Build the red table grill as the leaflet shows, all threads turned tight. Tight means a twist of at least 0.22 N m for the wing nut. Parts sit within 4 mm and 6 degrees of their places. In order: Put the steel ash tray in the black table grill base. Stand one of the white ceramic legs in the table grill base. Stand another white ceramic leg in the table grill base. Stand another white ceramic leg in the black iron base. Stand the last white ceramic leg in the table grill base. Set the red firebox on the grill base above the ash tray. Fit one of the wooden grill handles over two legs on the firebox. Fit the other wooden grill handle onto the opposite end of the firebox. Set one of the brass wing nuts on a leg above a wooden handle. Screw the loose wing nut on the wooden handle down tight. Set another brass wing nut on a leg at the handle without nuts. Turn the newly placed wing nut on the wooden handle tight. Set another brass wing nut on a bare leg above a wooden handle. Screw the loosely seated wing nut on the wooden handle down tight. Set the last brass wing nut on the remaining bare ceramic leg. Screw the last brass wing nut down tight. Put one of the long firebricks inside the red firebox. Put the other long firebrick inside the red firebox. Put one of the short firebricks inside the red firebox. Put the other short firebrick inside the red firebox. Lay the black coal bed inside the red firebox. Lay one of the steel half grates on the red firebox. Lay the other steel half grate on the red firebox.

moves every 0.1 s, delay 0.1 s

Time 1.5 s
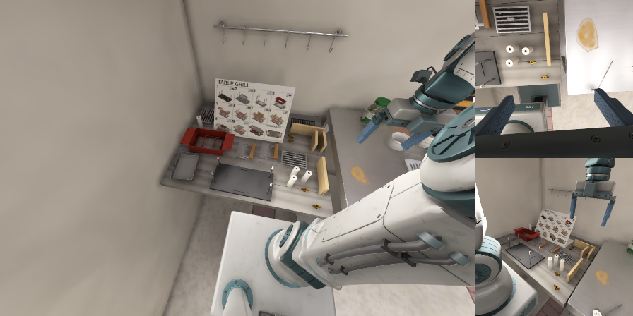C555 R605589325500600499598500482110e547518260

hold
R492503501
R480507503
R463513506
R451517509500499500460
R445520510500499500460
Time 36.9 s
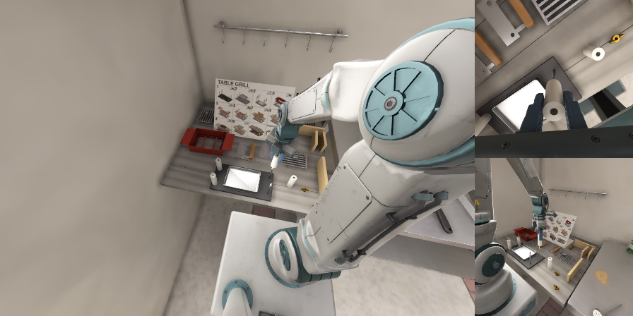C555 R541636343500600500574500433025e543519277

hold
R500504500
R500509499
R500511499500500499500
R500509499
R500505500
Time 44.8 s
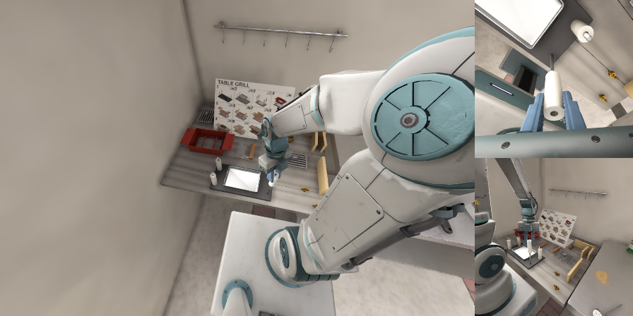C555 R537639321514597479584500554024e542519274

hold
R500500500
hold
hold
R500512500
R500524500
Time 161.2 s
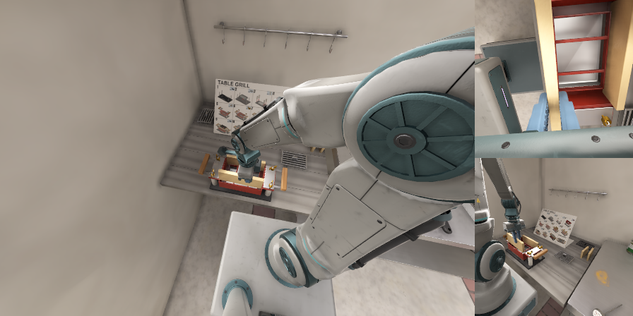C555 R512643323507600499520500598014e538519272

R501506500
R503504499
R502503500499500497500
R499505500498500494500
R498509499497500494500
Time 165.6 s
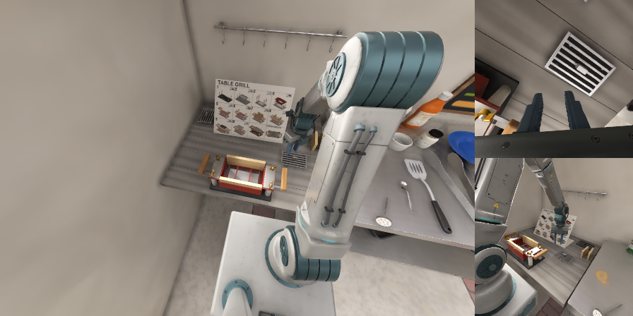C555 R569650367502600495593500536030e549531308

R548509537502524500500
R548510537502524500500
R548509537502523500500
R548509536502522500500
R548509536502521499500e518532529
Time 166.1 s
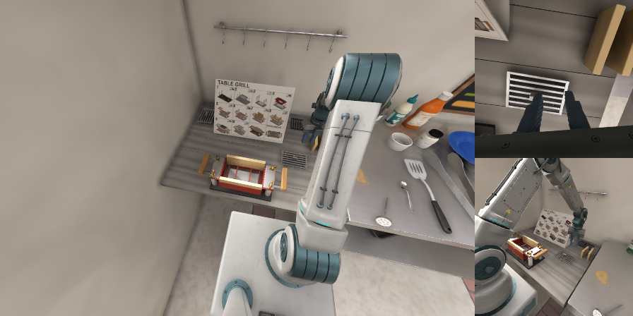C555 R593654385500600497600500496030e559545324

R545509535502519499500e518534527
R537507529502515500500e516529521
R527505521502510500500
R514502511
R505501504
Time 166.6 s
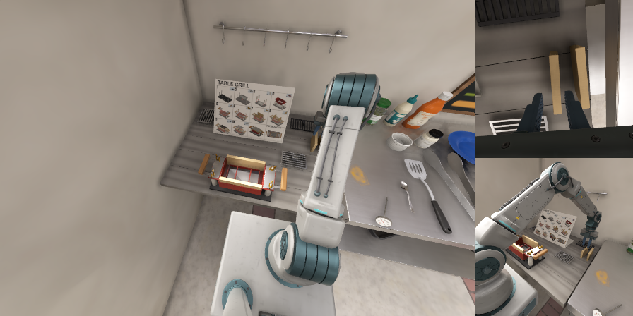C555 R609657398500600500596500473030e566558333

hold
hold
R500512500500501500500
R500524501
R500529501
R500522501
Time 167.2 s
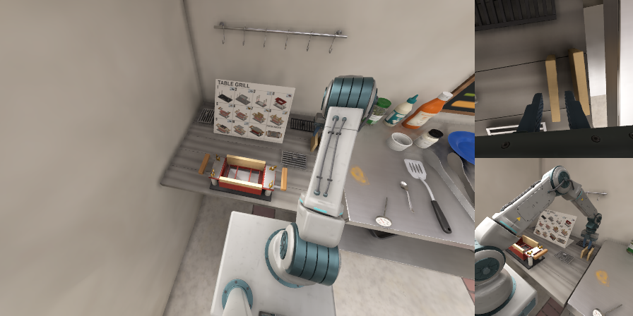C555 R609663398500600500596500472030e567561336

R500512499
hold
hold
R500500500500500500470
hold
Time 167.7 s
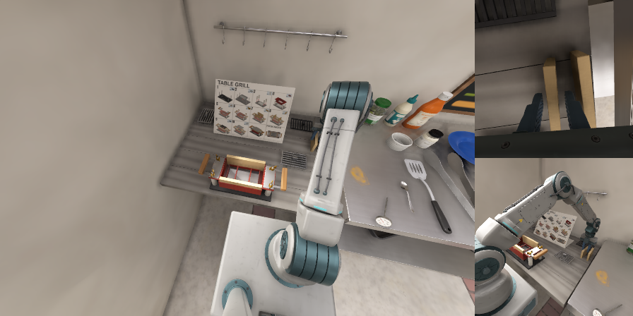C555 R609668398500600500596500473030e568563336

hold
hold
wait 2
R499487500
R497473499
R488458495
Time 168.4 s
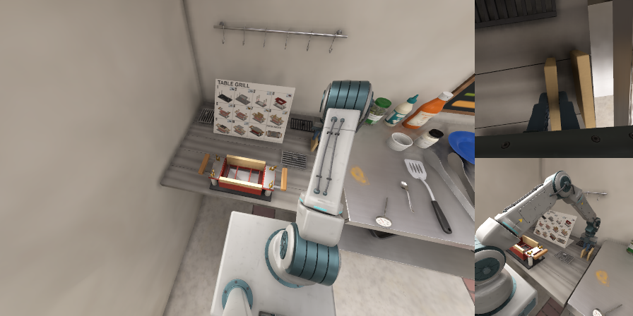C555 R609663398500600500596500472013e567560335

R478453489500499500500
R466456485
R458464481500499500500
R451474479
R449480478
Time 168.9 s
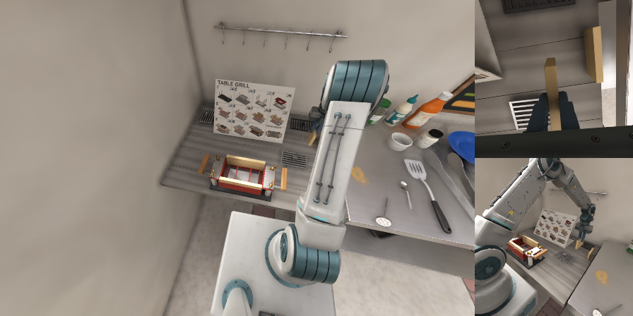C555 R592644391500600501596500474013e555543323

R447485477499499500500
R447488476
R446489476
R446490476500499500500
R446490476
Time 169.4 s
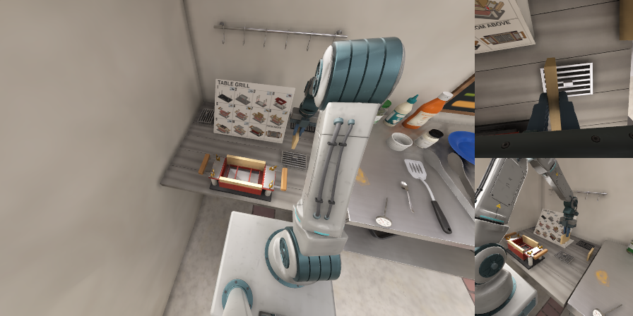C555 R566638379501600500597499475013e543532308

R446490476
R447490476499499501500
R447490477
R447490477
R446490476500499500500
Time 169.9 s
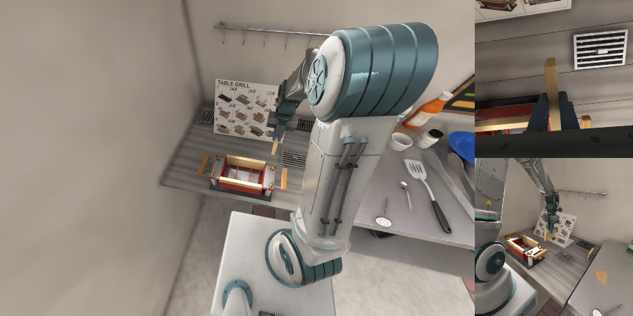C555 R539634367500600500597500476013e536525294

R446490476
R447490476500499500500
R446490476
R446491476
R446493476500499501500
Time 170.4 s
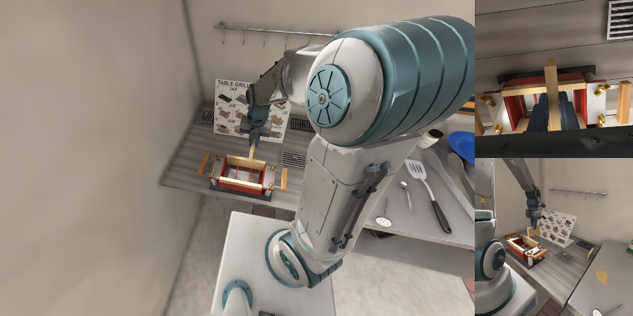C555 R512629355501600500597499477013e532522284

R447497476
R448504476
R452510478499499500500
R465517485
R480519492e484505506
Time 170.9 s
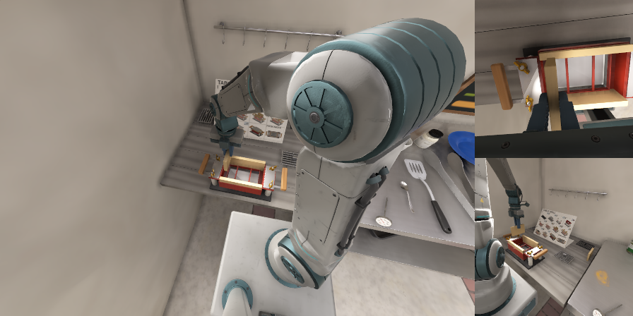C555 R489632344501600500598499479013e526523283

R493513497
R499505499
hold
hold
hold
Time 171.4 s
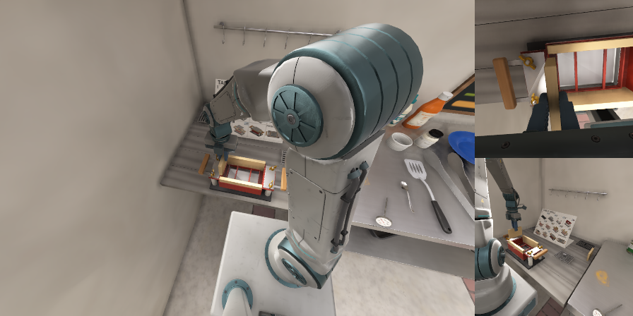C555 R487636343500600500598500479013e523523284

R502500499507500498500
R503501498513499497500
R502504497511499497500
R501506498
R500507499
R500504497499500501500
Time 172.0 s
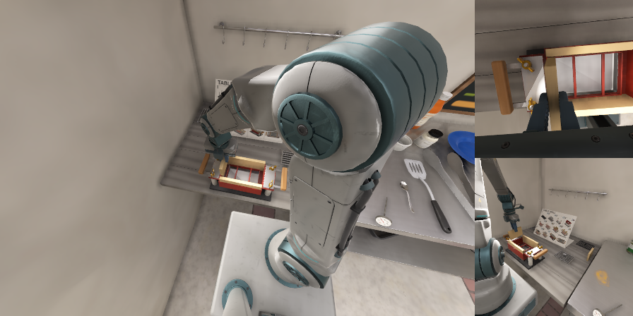C555 R487638342504599512598499480013e524523280

R501504499494500502500
R502507504489500503500
R501515505490500503500
R500520503495500503500
R499521501500500502500
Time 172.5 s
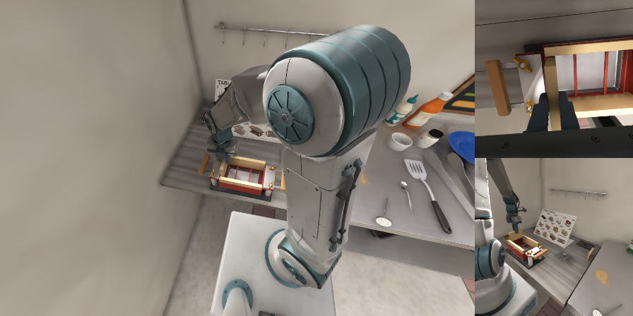C555 R488643343500600500598500480013e521525287

R498518501
R498515501
R499513500
R500512500
R500512500
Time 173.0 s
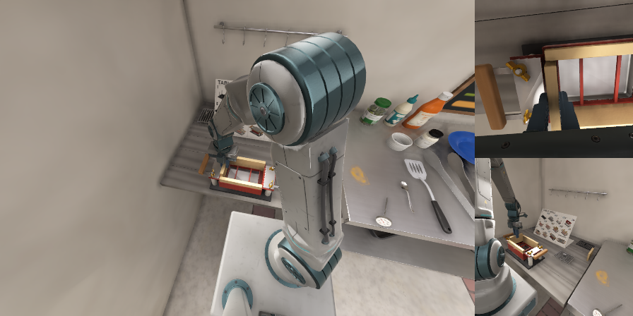C555 R487651343499600501598502480013e518528292

R500511500499500499500
R500508500499500498500
hold
hold
R500501500500500500513
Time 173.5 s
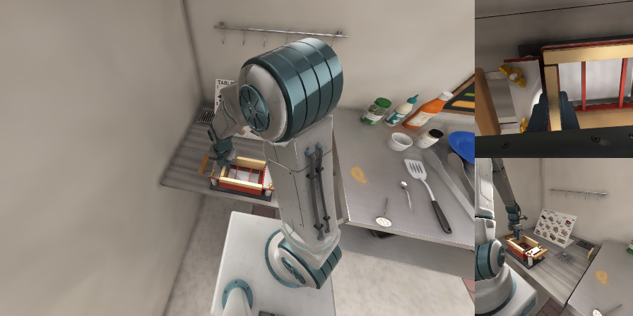C555 R487655344500600500598500480013e515529294

hold
hold
hold
hold
R500499500
R500488500
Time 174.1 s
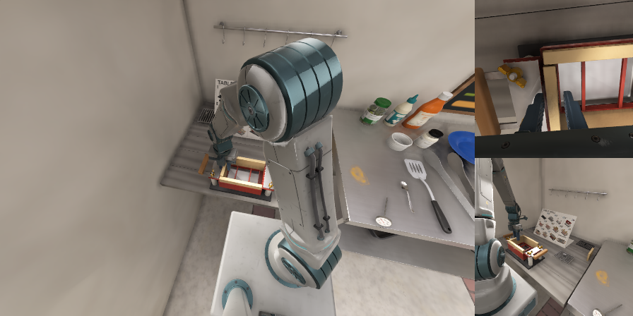C555 R487655344500600500598500480026e515529294

R503476501500500500510
R517468507
R534470513
R547480519
R553491521500499500500
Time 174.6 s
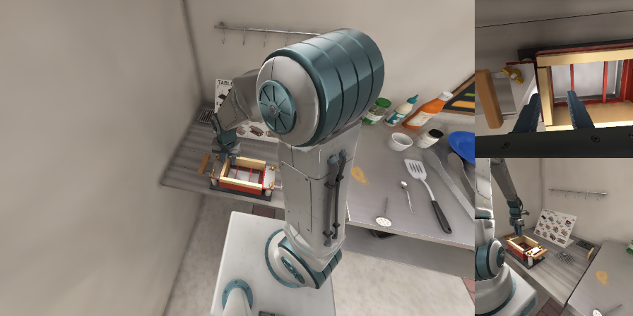C555 R495643347500600500598500480036e525525289

R555500522
R555504522
R556506522
R555507522
R555508522
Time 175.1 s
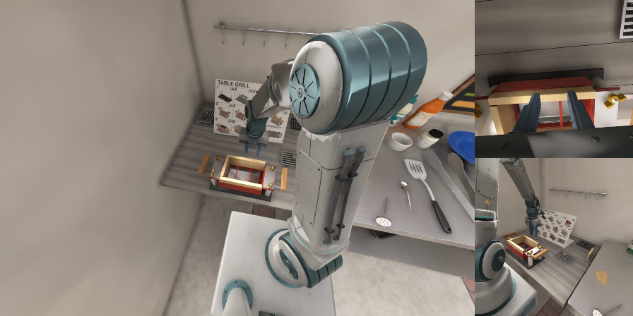C555 R523644358500600500598500480036e532526295

R555507522
R555507522
R555507522
R555508522501499499500
R555508521
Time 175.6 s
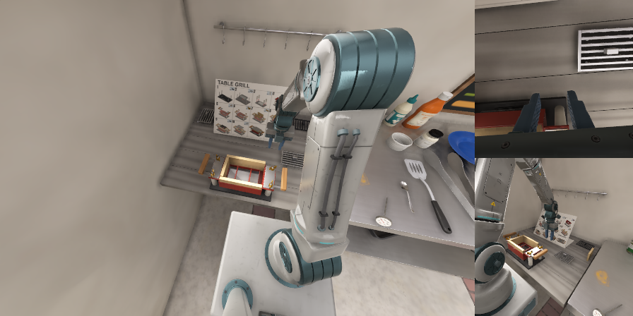C555 R550648369500600500598500481036e541530306

R555507522
R555507522500500500500e520516524
R555508522
R554508521
R555508521
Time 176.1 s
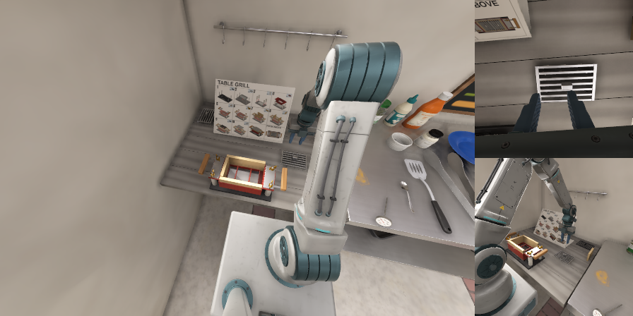C555 R577651380500600500598500482036e552539318

R555507522
R555507522
R554507522501499500500
R554508521
R552508520
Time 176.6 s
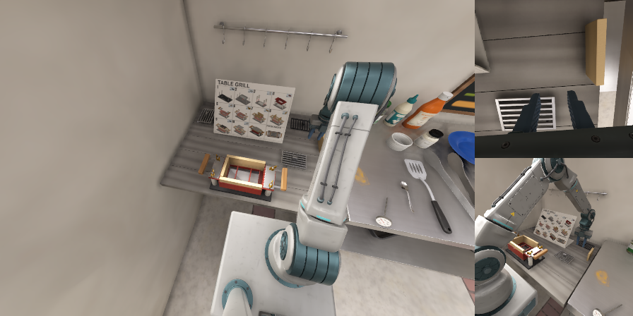C555 R604655391500600500598500482036e567552328

R542506517
R530504512
R515501506
hold
hold
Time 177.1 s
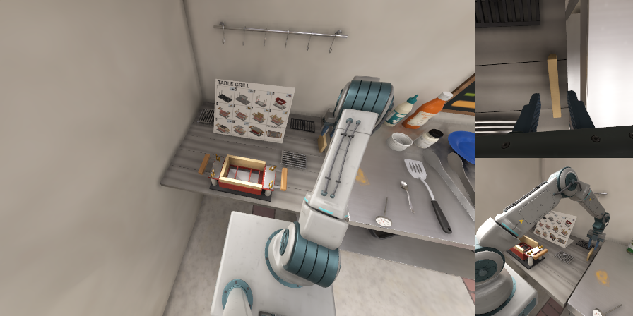C555 R620657397500600500598500482036e575560332

R499500500
hold
R500507500
R500518500
R499526500
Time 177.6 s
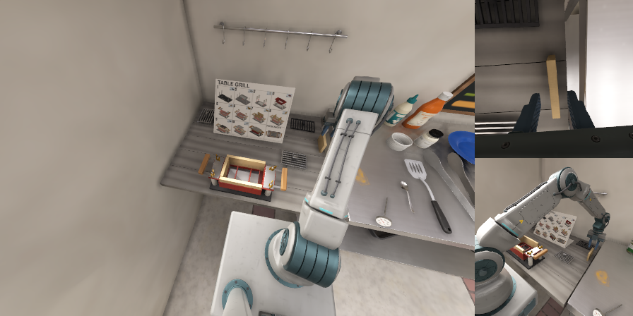C555 R620659398500600500598500482036e575561333

R500526500
R500517499
R500508499
hold
hold
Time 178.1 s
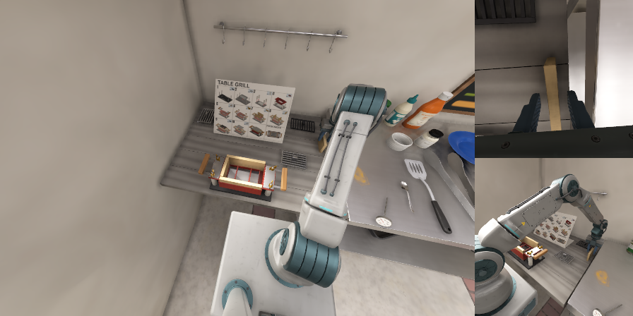C555 R620668397500600500598500482036e576565335

R500500500500500500464
hold
R500500500
hold
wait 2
R499488500
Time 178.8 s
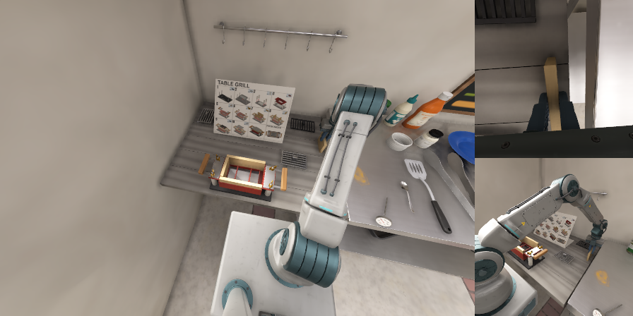C555 R620668397500600500598500482013e576565335

R495475497
R484463490
R472462481
R463466475
R458472471
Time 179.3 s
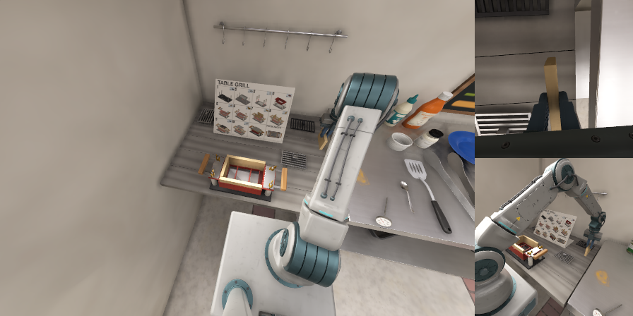C555 R610653391500600501598500482013e569550326

R456478469499501500500
R454480469
R453483469e470471471
R453484469
R453485469
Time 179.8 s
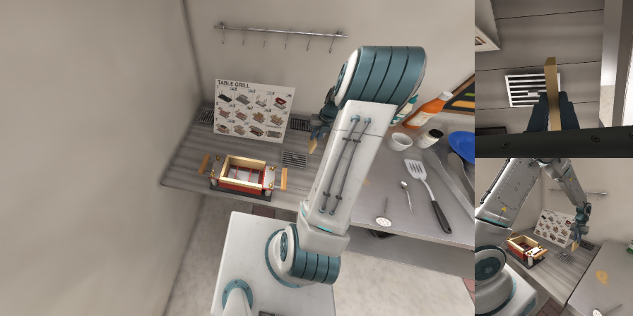C555 R588643375501600501598500481013e554534311

R453484468
R454484468499501501500
R454484468
R454485469
R453485468
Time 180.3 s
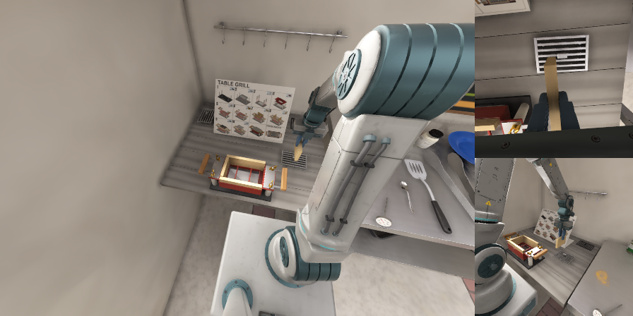C555 R565636359500600500598500480013e545524292

R453485468
R453486468500501500500
R453488469
R452491468
R453498468
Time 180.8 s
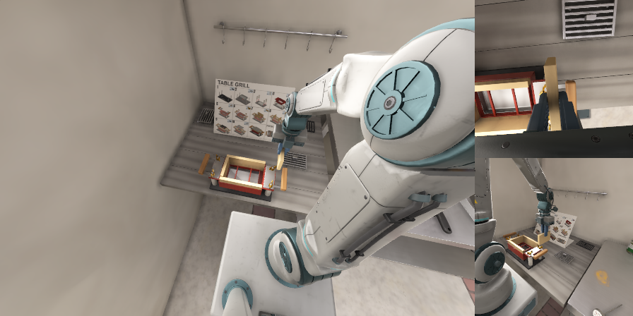C555 R541630344500600501598500479013e543519273

R457505470
R469513479
R482517489
R493513496
hold
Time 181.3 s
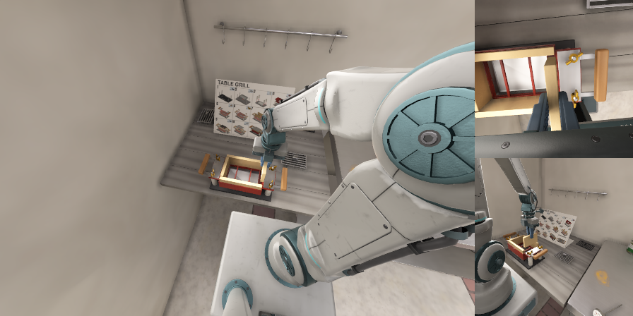C555 R528635334500600500598500480013e542518269

hold
hold
hold
hold
R499500499506500499500
R497501498512500498500
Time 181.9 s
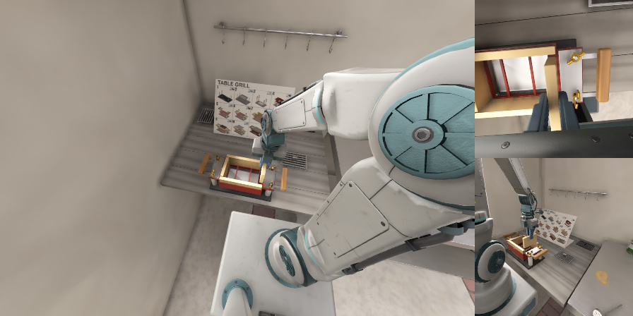C555 R528636334501600503598500479013e542518268

R497504497511500498500
R499506498
R499507499
R499505497499500500500
R500504499493500501500
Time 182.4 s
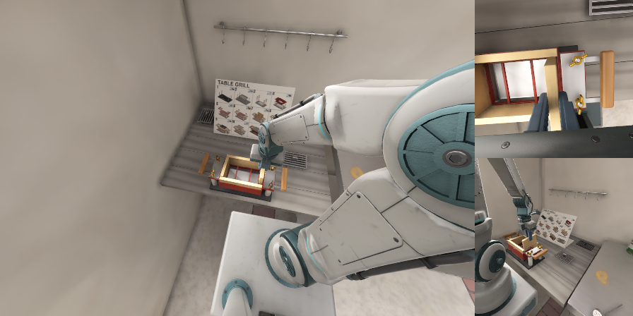C555 R527638333502599512598500480013e543518266

R501507504488500502500
R501515506489500501500
R501520503
R502520499499500499500
R503518500
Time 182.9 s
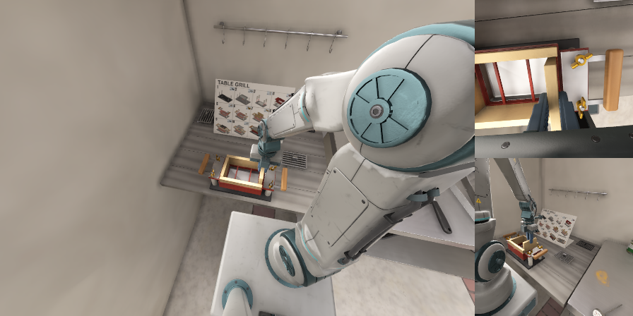C555 R527646334501600500598499480013e539520279

R503516500500500499500
R502513500
R501512499
R501512500500500500500
R502511500500500501500
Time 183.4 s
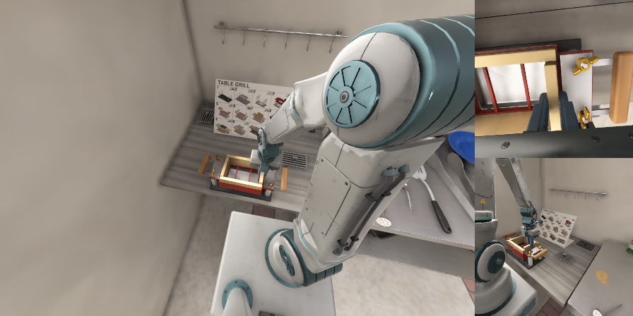C555 R528653334501600500598499479013e537522285

R502508500501500501500
R501504499501500501500
hold
hold
R501501499500500500513
hold
